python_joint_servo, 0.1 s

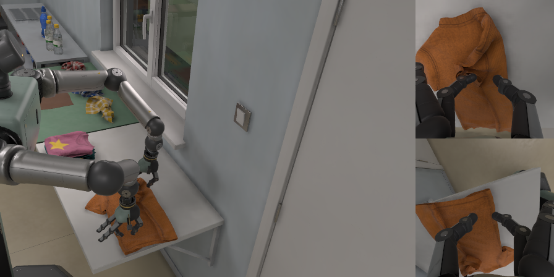R joints 99 23 -126 108 -56 -2 -19, 462 -119 846, 0 0 -100, -98 -19 0, 26, tips 0 -23 145, 23 101 130, 0 21 147, -23 103 129. L joints 88 28 -113 83 -70 9 -34, 529 185 831, -15 -1 -99, 99 2 -15, 30, tips 0 24 145, 23 -103 129, 0 -23 146, -23 -103 129. Torso joints 763. Base. Camera 467 -1229 2049, 19 81 -55, 98 -14 12
right.servo_j([1.734, 0.404, -2.199, 1.889, -0.985, -0.030, -0.330])
right.gripper.move(0.026)
right.move_thumb(0.000, -0.023, 0.145)
right.move_index(0.023, 0.101, 0.130)
right.move_middle(0.000, 0.021, 0.147)
right.move_ring(-0.023, 0.103, 0.129)
left.servo_j([1.536, 0.488, -1.974, 1.445, -1.229, 0.151, -0.586])
left.gripper.move(0.030)
left.move_thumb(0.000, 0.024, 0.145)
left.move_index(0.023, -0.103, 0.129)
left.move_middle(0.000, -0.023, 0.146)
left.move_ring(-0.023, -0.103, 0.129)
torso.move(0.763)
base.move(0.000, 0.000, 0.000)

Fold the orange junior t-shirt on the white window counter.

right.servo_j([1.704, 0.423, -2.162, 1.895, -1.019, -0.052, -0.443])
right.move_thumb(0.000, -0.023, 0.146)
right.move_index(0.023, 0.103, 0.129)
left.servo_j([1.535, 0.485, -1.975, 1.439, -1.227, 0.152, -0.588])
left.move_index(0.023, -0.102, 0.129)
left.move_ring(-0.023, -0.102, 0.129)
base.move(0.000, 0.000, -0.001)
